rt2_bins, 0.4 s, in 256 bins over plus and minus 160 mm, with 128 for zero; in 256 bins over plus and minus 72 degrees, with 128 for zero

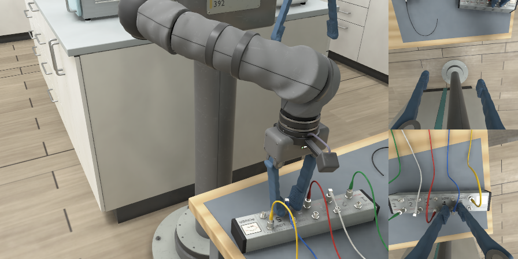R 681 -221 55, 0 0 -100, -2 -100 0, 20. L 416 2 262, 0 0 -100, -24 -97 0, 124. Camera 1103 -607 546, -77 37 -52, 43 90 -1

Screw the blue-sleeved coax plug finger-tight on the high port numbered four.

0 128 128 128 128 128 176 254 128 128 128 128 128 128 0
